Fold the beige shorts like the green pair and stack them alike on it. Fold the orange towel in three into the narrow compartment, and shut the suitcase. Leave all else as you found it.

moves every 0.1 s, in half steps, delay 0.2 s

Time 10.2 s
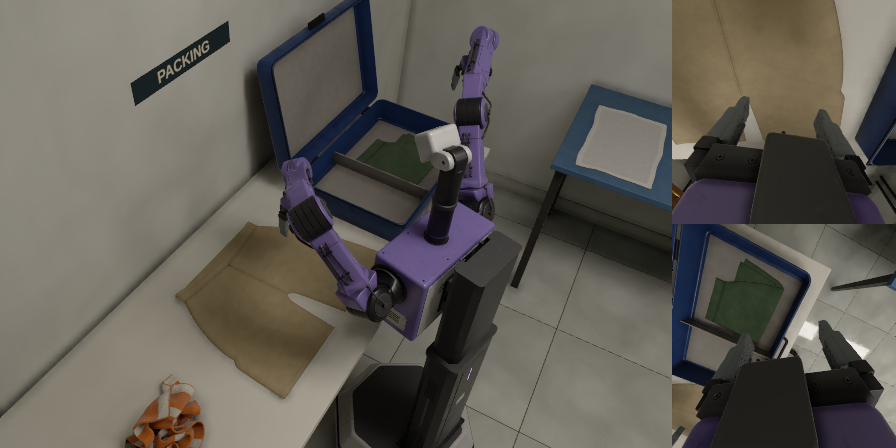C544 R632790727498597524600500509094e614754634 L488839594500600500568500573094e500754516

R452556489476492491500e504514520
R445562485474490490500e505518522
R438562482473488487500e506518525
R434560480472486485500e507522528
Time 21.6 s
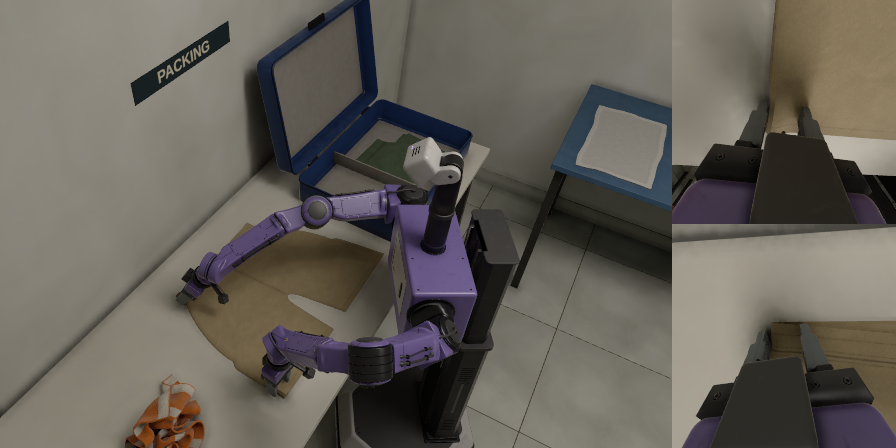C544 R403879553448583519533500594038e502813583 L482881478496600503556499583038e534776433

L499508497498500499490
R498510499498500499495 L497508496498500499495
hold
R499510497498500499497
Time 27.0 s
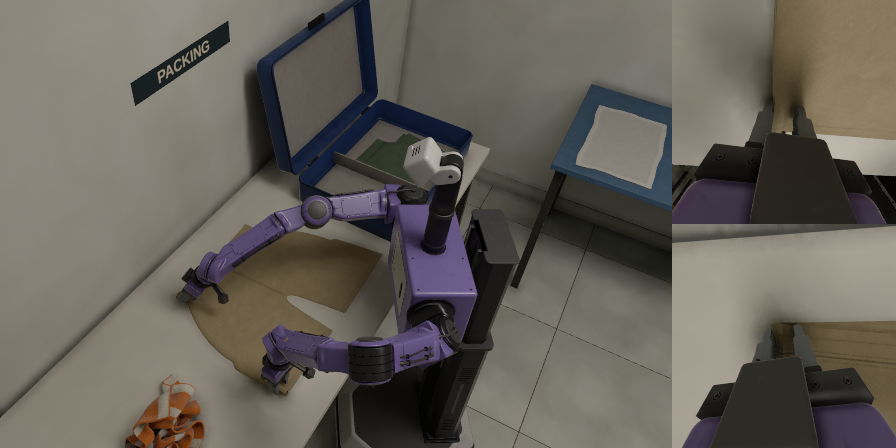C544 R403879553448584518533500594025e502813584 L482881478496600503556499583028e534775433

hold
hold
R498510499498500499493 L499508497498500499492
hold
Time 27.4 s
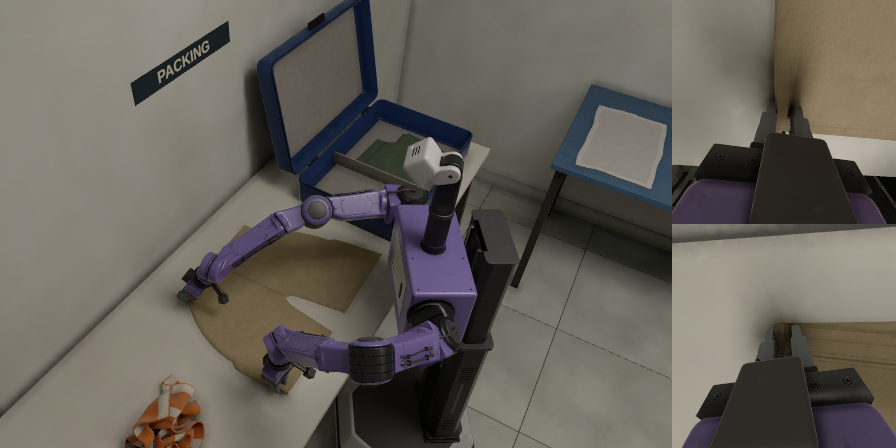C544 R403879553448583519533500594023e502813584 L482881478496600503556500583023e534775433

R498510499498500499497
hold
R498510499499500497495 L499508497500500500493
hold
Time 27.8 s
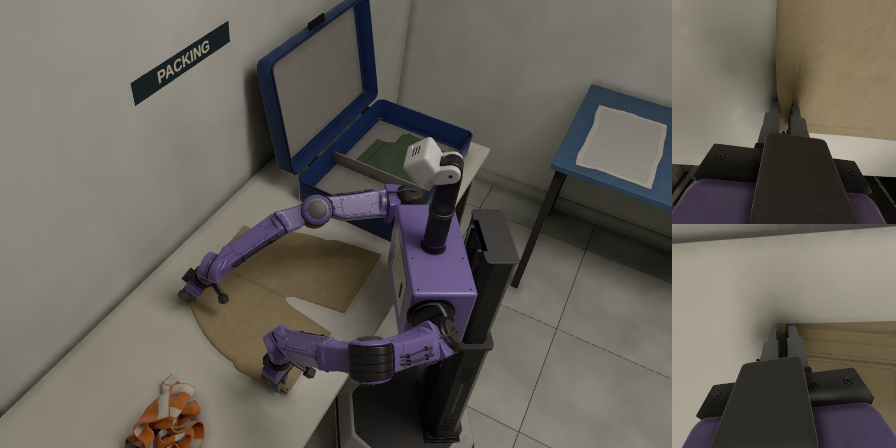C544 R403879553448583518533500594014e502813584 L482881478496600503556500583016e534775433

hold
hold
R498510499500500500500
R498510499500500500495 L497508496499500497495
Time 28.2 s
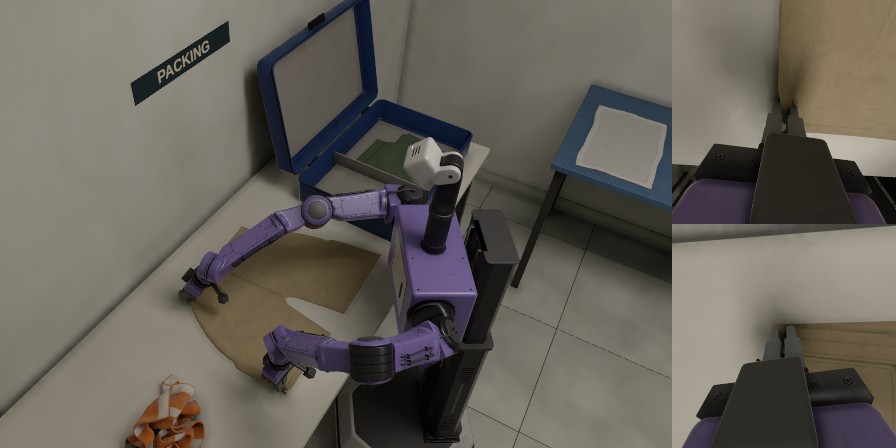C544 R403879553448584518533500594009e502813584 L482881478495600503556500583010e534775433

L497508496499500497495
hold
hold
hold
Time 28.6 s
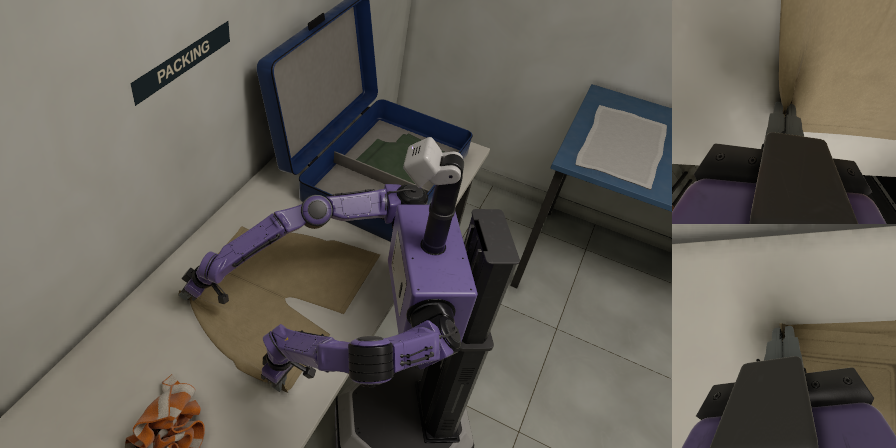C544 R403879553448583518533500594005e502813584 L482881478496600503556500583006e534775433

L499508497500500500490
hold
hold
hold
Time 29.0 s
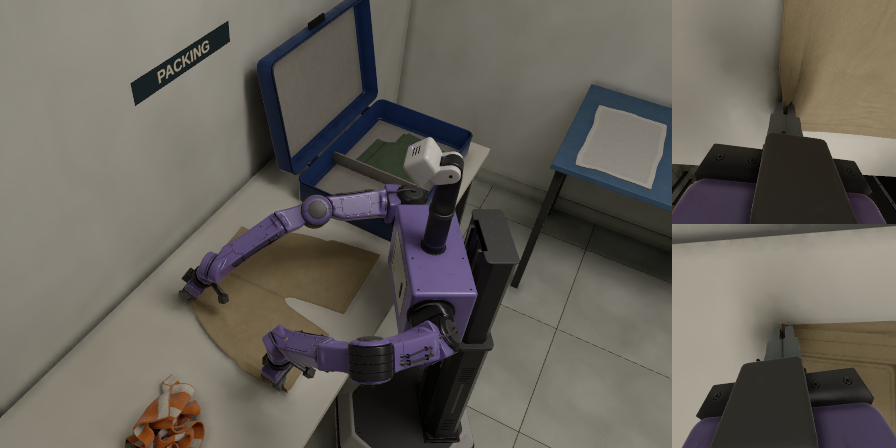C544 R403879553448583518534500594005e502813584 L482881478496600503556500583004e534775433

hold
R500498500496500498500 L497488501498502499500
R500486500494500499500 L496466505
R503474504491500500500 L498446510499502502500
R504464506492500503500 L501436516e525476498
R508460511492502503500 L506436520e524478500
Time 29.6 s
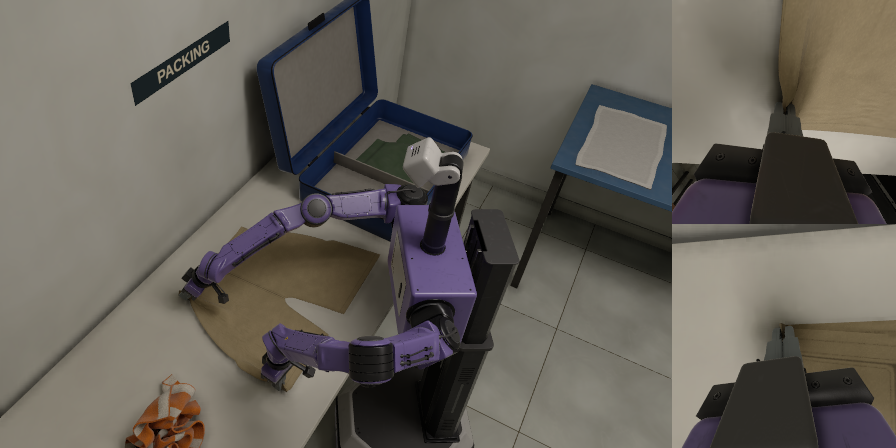C544 R403879553448584517534502594005e502812585 L481879478496600503556500583004e535774433

R508460511492502503500 L506438525500498500500e521478503
R507464514492502503500 L506440529
R508464517492502503500 L508440535502498501500
R510466520490502502500 L513442539
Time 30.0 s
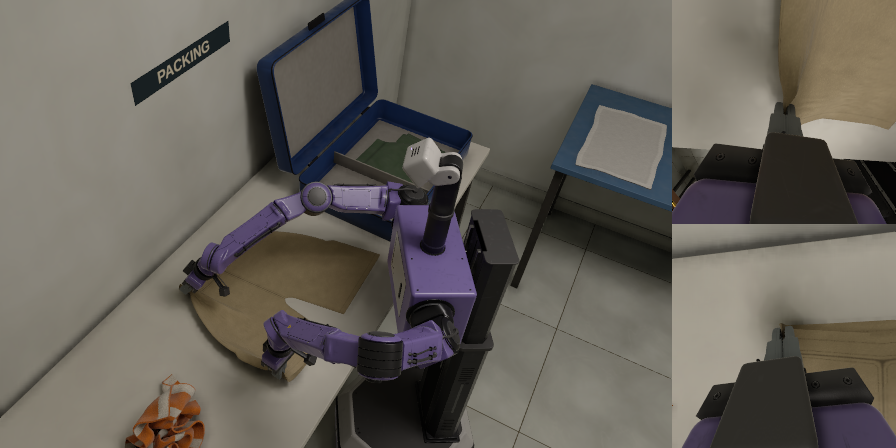C544 R405871554447584513534507594005e502803593 L482867482495600503556501583004e540769434

R514466522490502502500e506470549 L514444542
R513468524490502502500 L516446545
R514468526492502503500 L519448549502498501500
R513470528492502503500 L521450554
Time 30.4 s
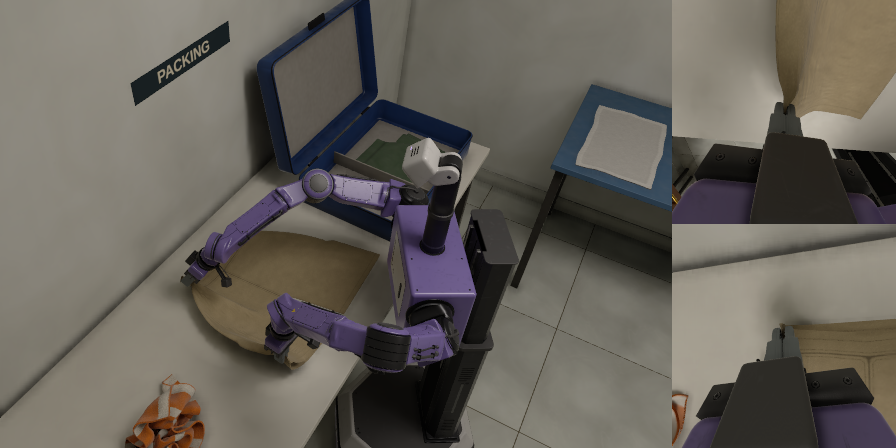C544 R406865558446583509535513593005e503798601 L484857488494600503556500583004e543764437

R517470530492502503500 L524452558
R519472531490502502500 L525454560e507476528
R518474533490502502500 L528456564501500503500e508476530
R517476534492502503500 L529460566e507476532
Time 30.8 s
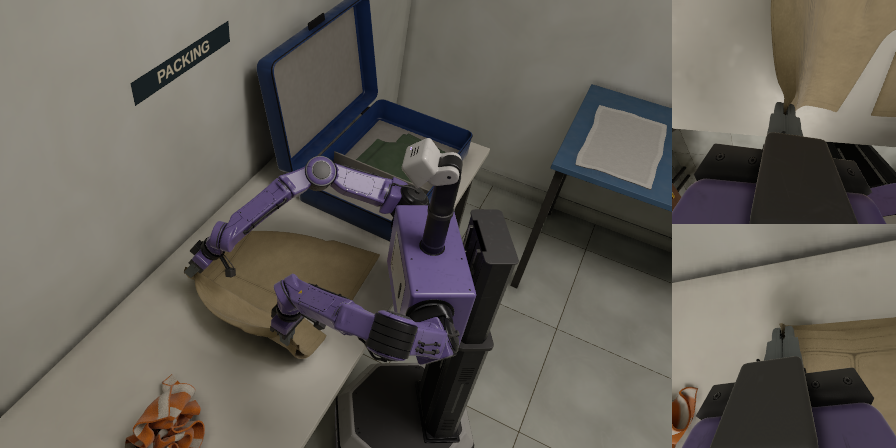C544 R409861562444583506536517592005e505793607 L487849496494600504555500584004e545760440

R519478535492502503500 L532464568e509476537
R522480539492502503500 L533466571502498501500e507476541
R522480539489502504500 L534468573e506478543
R521484541490502502500 L535470576502498501500e505478546
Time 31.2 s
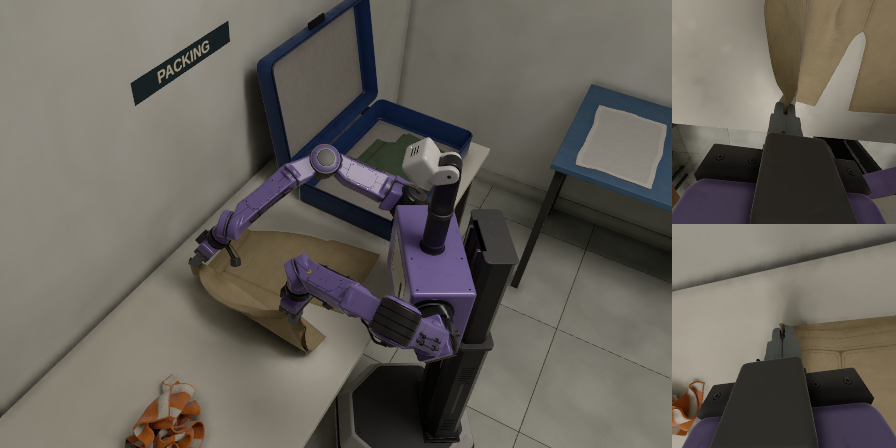C544 R412856568443582502536523590005e509788618 L493841509492600504555501584004e547755448

R521484541490502502500 L536474579e504480548
R523488541492502503500 L538480580e503482550
R523488541492502503500 L538484580502500501500e504484553
R524492544492502503500 L538486580e506486554
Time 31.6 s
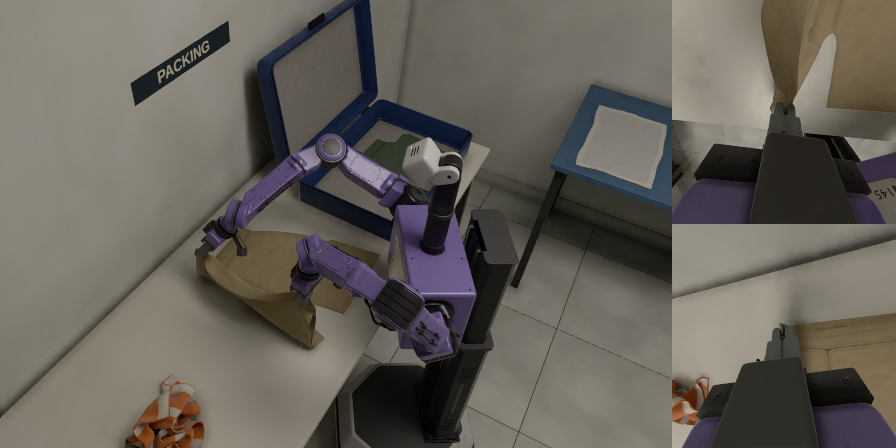C544 R416853575441581498537529588005e513786627 L499836522492600504554501584004e548751456

R522492543490502502500 L540488580501498503500e503488554
R524496544490502502500 L541492581e492496549
R522496543490502502500 L541496581498498504500e489498552
R524500544490502502500 L542502579496500505500e494498561
